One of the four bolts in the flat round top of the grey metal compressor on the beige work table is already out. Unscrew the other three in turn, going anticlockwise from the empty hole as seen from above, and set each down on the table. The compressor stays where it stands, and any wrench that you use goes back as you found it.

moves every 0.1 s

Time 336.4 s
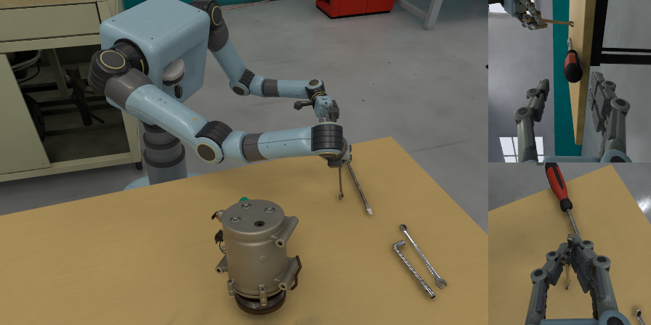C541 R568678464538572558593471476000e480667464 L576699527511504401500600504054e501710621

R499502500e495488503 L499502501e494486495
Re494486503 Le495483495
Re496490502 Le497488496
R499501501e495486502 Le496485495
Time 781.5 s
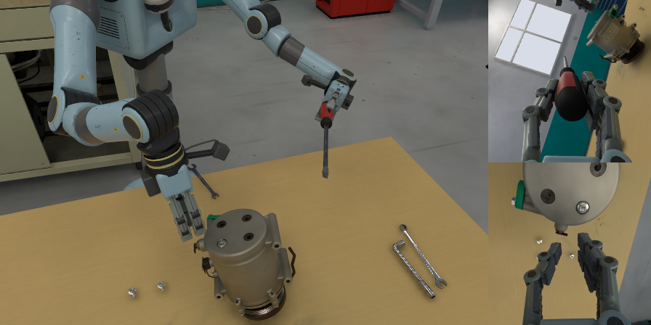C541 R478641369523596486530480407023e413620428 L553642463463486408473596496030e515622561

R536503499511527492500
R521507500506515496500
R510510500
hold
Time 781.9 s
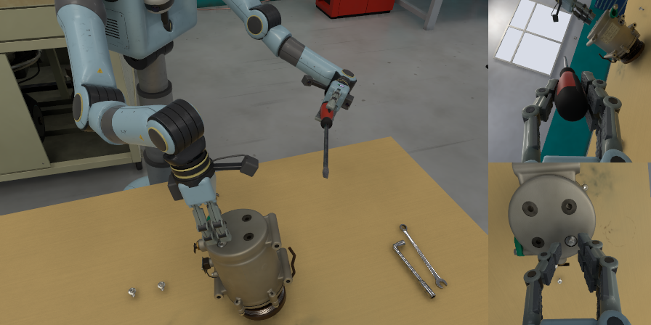C541 R488643368526596491504489401023e423618429 L553642463463486408473596496030e515622561

R500503500
hold
R499500500
hold
hold
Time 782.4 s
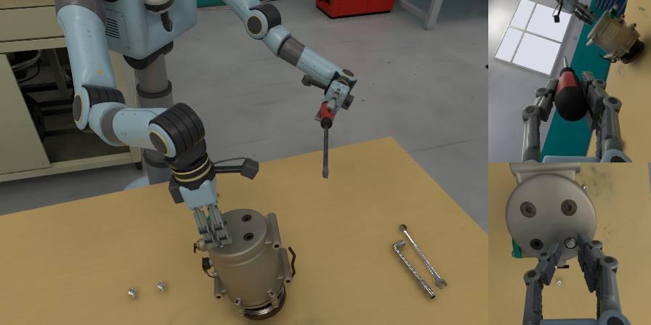C541 R488644368527596490504489401023e423619429 L553642463463486408473596496030e515622561

R500504500
R501508499
R501509499
R501506499
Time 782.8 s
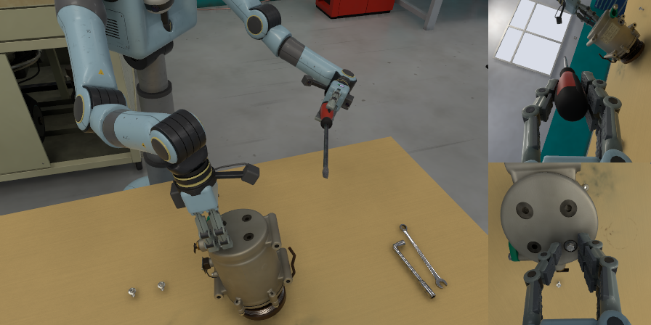C541 R489647367527596490504489401023e423619430 L553642463463486408473596496030e515622561

R500503500
hold
hold
R500500500500500500483
hold
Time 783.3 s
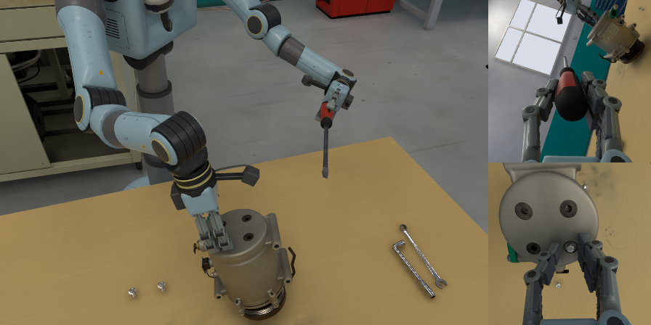C541 R489648367527596490504488401023e423619430 L553642463463486408473596496030e515622561

hold
hold
hold
hold
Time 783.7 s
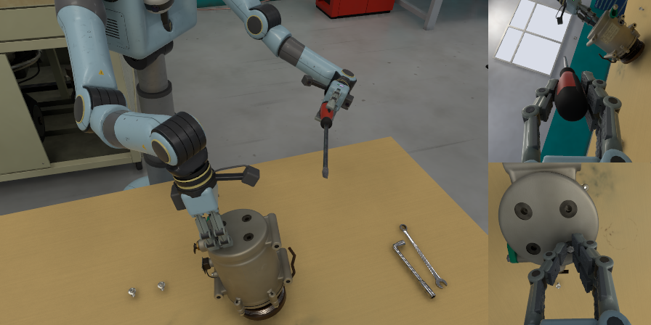C541 R489648367527596490504488401007e423619430 L553642463463486408473596496030e515622561

R500499501499496500500
R500499501494477502500
R500499501488455504500
R499499501484442505500
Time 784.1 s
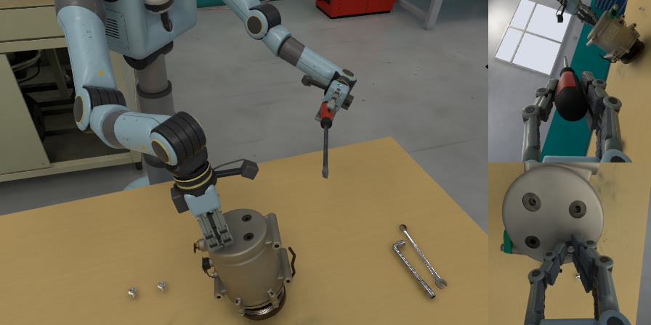C541 R489648367527596490523484404007e423619430 L553642463463486408473596496030e515622561

R500499500483439506500
R499499500483439506500
R500499500483439506500
R500499500483439506500
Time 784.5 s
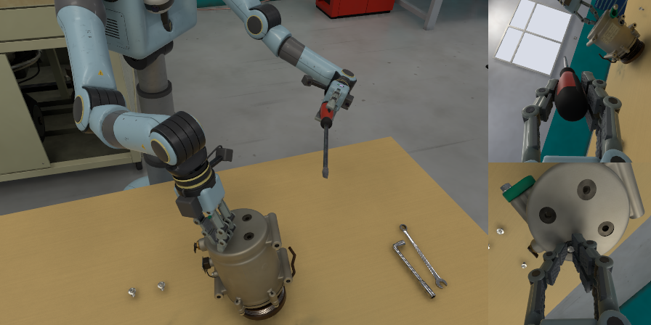C541 R489648367527596490586471458007e423620430 L553642463463486408473596496030e515622561

R500499500484439506500
R500499500484439506500
R500499500483439506500
R500499500483439506500
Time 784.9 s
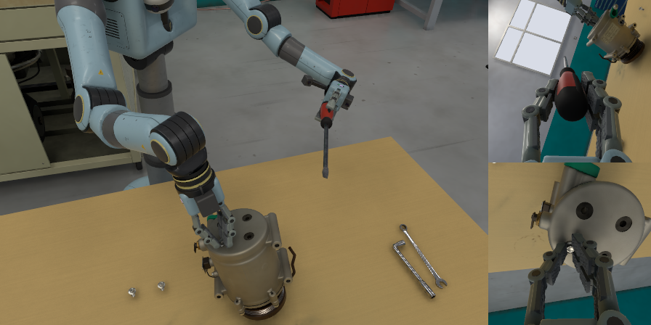C541 R489648367527596490584482552007e423619430 L553642463463486408473596496030e515622561

R500499500483439506500
R500499500484439506500
R500499500483439506500
R500499500483439506500
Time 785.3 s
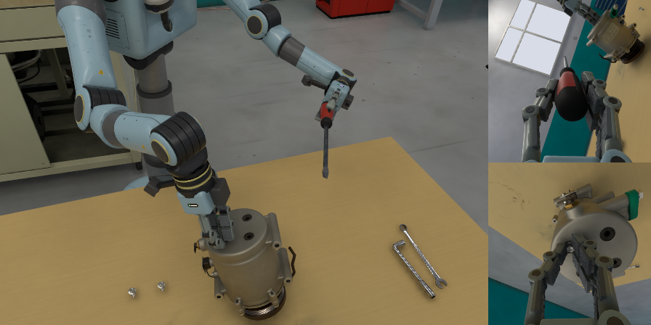C541 R489648367527596490527502596007e424619430 L553642463463486408473596496030e515622561

R500499501483439506500
R500499501484439506500
R500499501484439506500
R500499501483439506500
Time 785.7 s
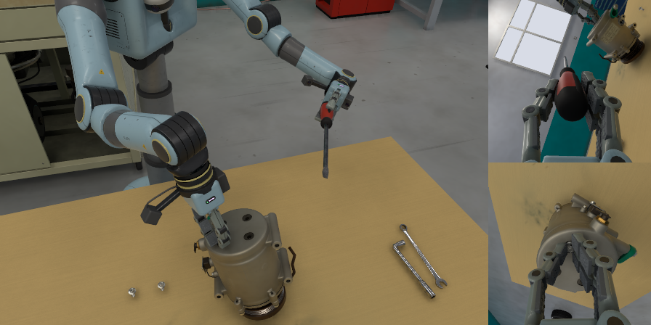C541 R489648367527596490438525575007e424619430 L553642463463486408473596496030e515622561

R500499501483439506500
R500499501483439506500
R499499501484439506500
R499499501484439505500
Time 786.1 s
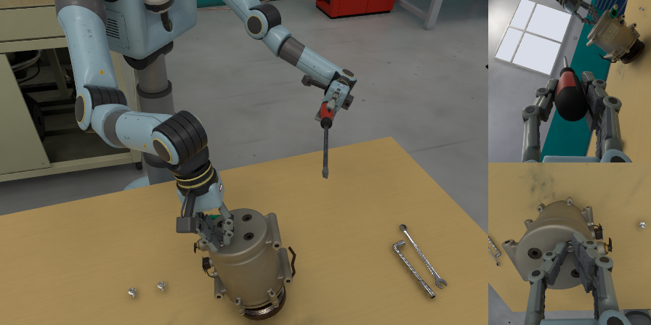C541 R489648367527596490404527498007e424619430 L553642463463486408473596496030e515622561

R499499501484443505515
R499499501489462503500
hold
R500499500
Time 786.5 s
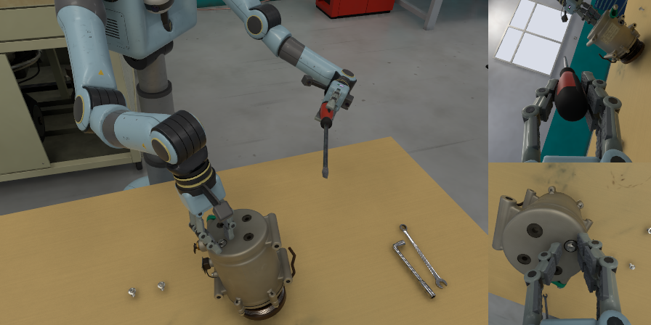C541 R489647368527596490419517444022e423620430 L553642463463486408473596496030e515622561

R500500500501504500500
R500499500506523498500
R500499500512545496500
R499498500516558494500
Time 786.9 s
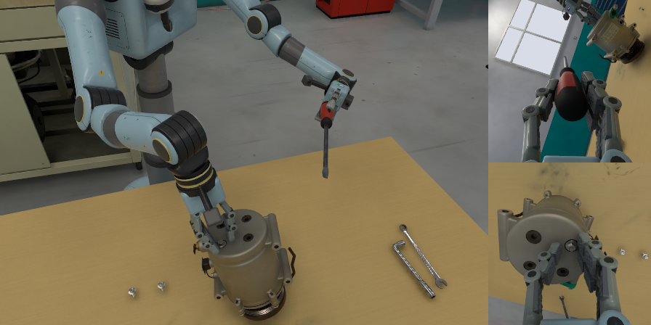C541 R489647367527596490407523472022e424619430 L553642463463486408473596496030e515622561

R499499500517560494500
R499499500517561494500
R500500500517561494500
R500500500516561494500
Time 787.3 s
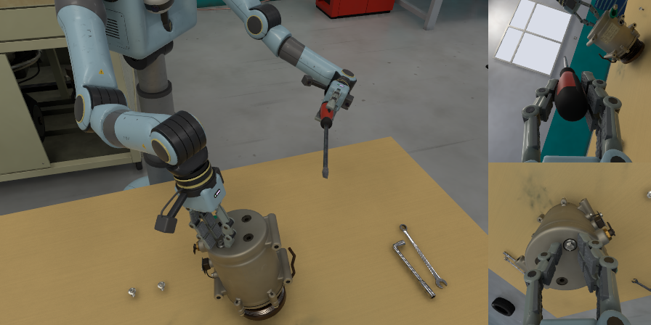C541 R489647367527596490416528546022e424619430 L553642463463486408473596496030e515622561

R499500500516561494500
R499499501517561494500
R499499501517561494500
R499499500517561494500
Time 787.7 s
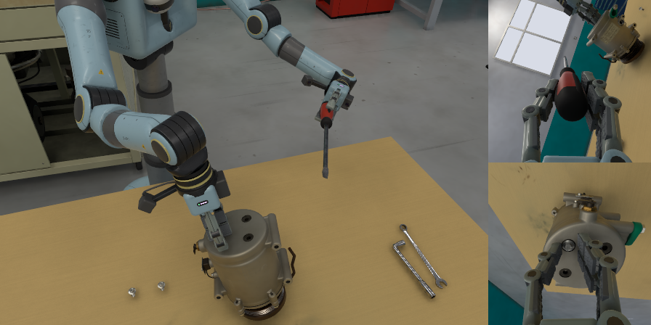C541 R489647367527596490492513599022e424619430 L553642463463486408473596496030e515622561

R499500500516561494500
R499499501517561494500
R499499501517561494500
R499499501517561494500
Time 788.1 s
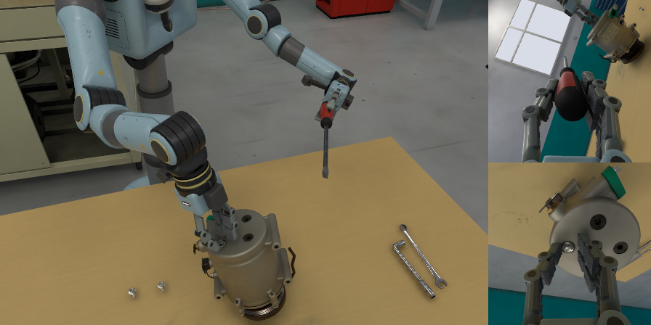C541 R489647367527596490568488572022e423619430 L553642463463486408473596496030e515622561

R499500501516561494500
R499500501516561494500
R499499501517561494500
R500499501517561494500
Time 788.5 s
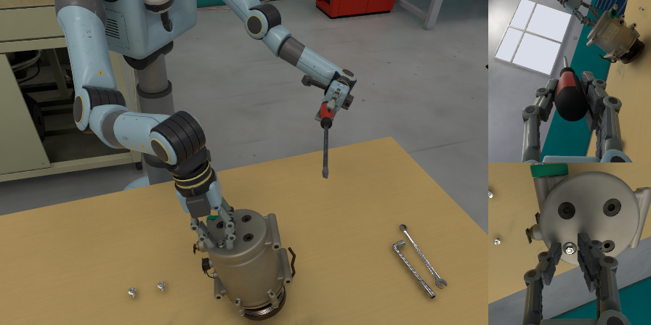C541 R488648367527596490596473505022e423619430 L553642463463486408473596496030e515622561

R500499501517561494500
R500499501516561494500
R500499501516561494500
R500499501516561494500
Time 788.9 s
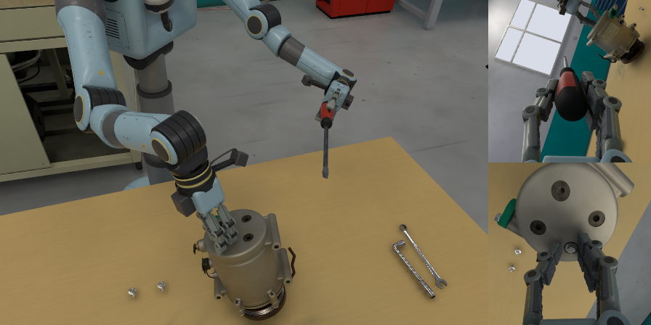C541 R489648367527596490555476420022e423619430 L553642463463486408473596496030e515622561

R500499501516557494500
R500499500510537496500
R500499500504516498500
hold
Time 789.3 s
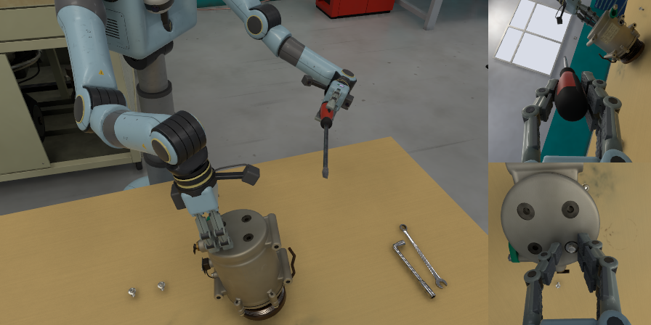C541 R489648367527596490504489401022e423619430 L553642463463486408473596496030e515622561

hold
hold
R499500500
R499500499500499500484
hold
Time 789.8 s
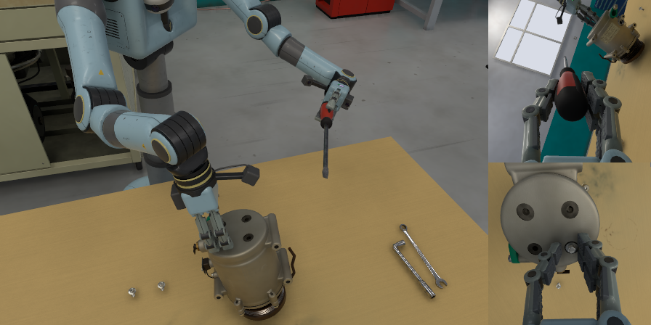C541 R489648367527596490504488401022e423619430 L553642463463486408473596496030e515622561

R499499500500500500500
hold
R499500501
hold
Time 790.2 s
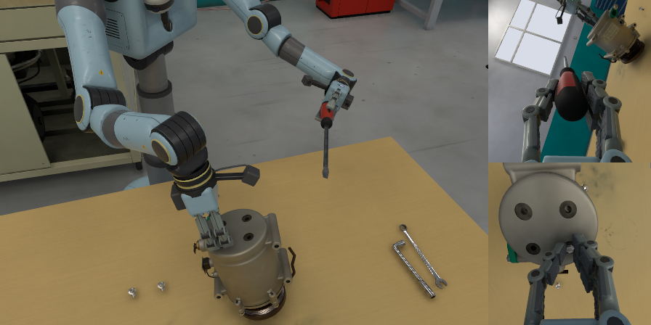C541 R489648367527596490504488401009e423619430 L553642463463486408473596496030e515622561

R499500500499496500497
R499500500494477502497
R499500500488455505500
R499499501484442506497
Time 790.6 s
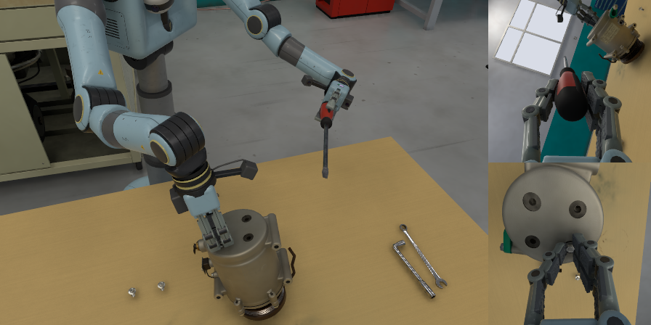C541 R488648367527596490533481408009e423619430 L553642463463486408473596496030e515622561

R500499501483439506497
R500499500483439506500
R500499500484439506500
R500499500484439506500
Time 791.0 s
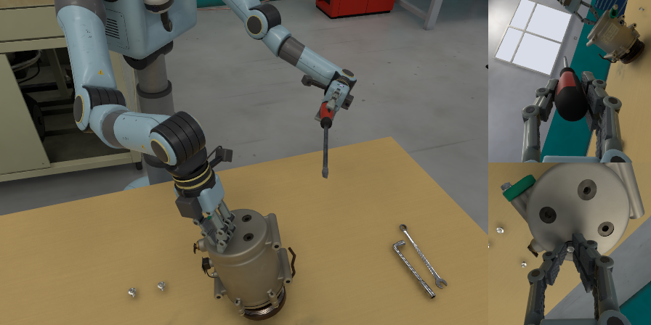C541 R488648367527596490591471469008e423619430 L553642463463486408473596496030e515622561

R500499500483439506500
R500499500483439505500
R500499500484439506500
R500499499484439506500
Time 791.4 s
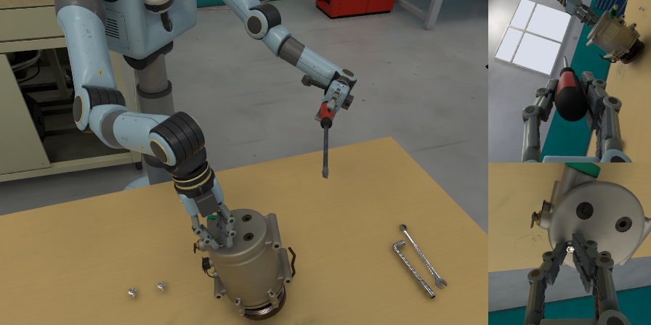C541 R488648367527596490588479543008e423619430 L553642463463486408473596496030e515622561

R500499500483439506500
R500499500483439505500
R500499500483439506500
R500499500483439506500
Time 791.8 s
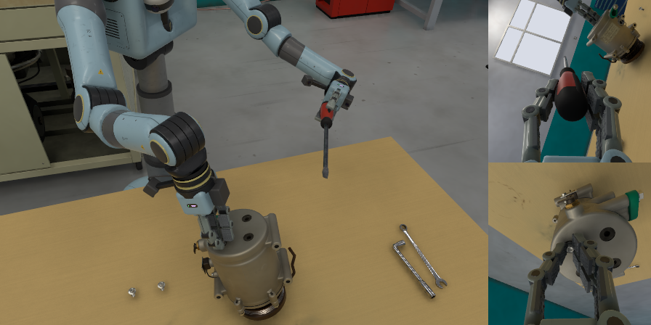C541 R488648367527596490517506598008e423619430 L553642463463486408473596496030e515622561

R501499501483439506500
R501499501484439506500
R500499501484439506500
R500499501483439506500
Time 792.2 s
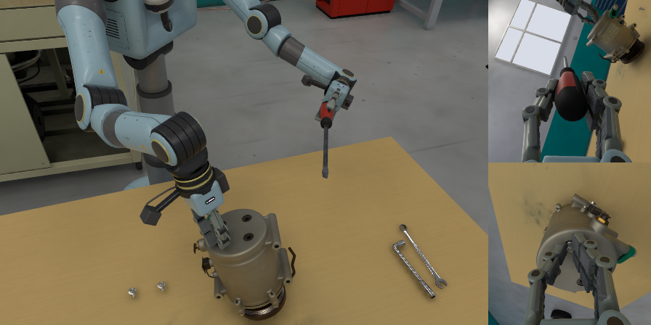C541 R489648367527596490438525575008e424619430 L553642463463486408473596496030e515622561

R500499501483439505500
R500499501483439506500
R500499501483439506500
R500499501483439506500
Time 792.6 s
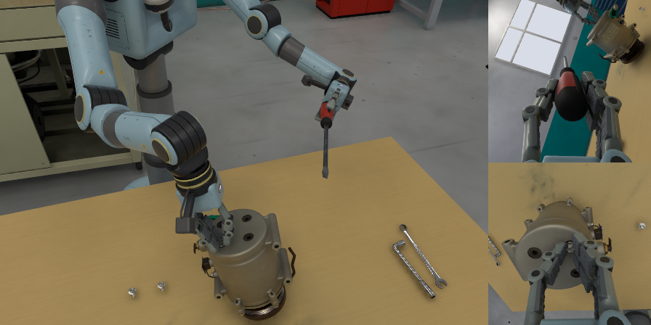C541 R489647367527596490404527497008e424619430 L553642463463486408473596496030e515622561

R499499501485443505514
R499499500490462503500
hold
R500500500499497500500
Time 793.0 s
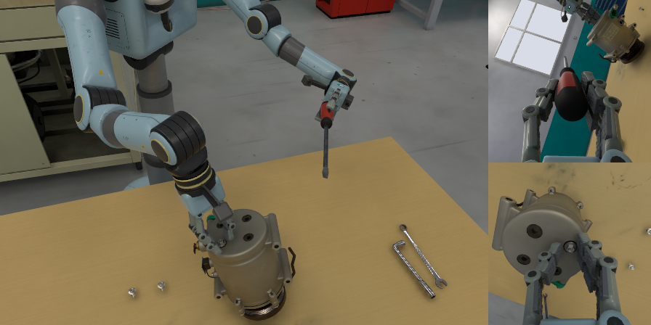C541 R489647367527596490419517444023e423619430 L553642463463486408473596496030e515622561

R500500501501504500500
R500499501506523498500
R500499500512545496500
R499499500516558494500
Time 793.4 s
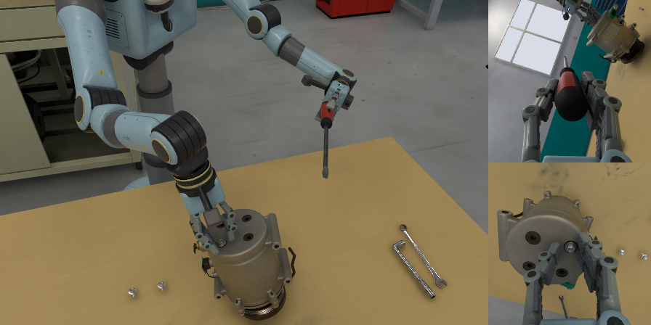C541 R489647367527596490410521462023e424619430 L553642463463486408473596496030e515622561

R499499500517561494500
R499499500517561494500
R500499500517561494500
R500500500516561494500
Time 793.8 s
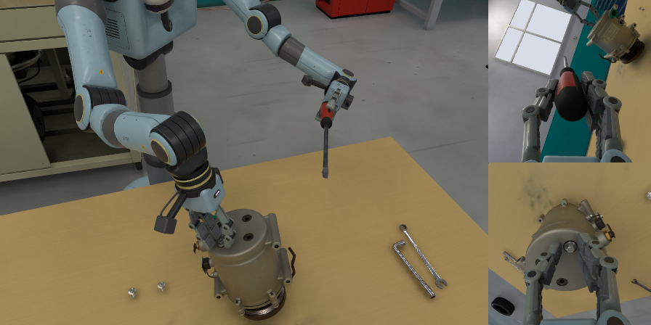C541 R489647367527596490416529545023e424619430 L553642463463486408473596496030e515622561

R499500500516561494500
R499500501517561494500
R499499500517561494500
R499499500517561494500
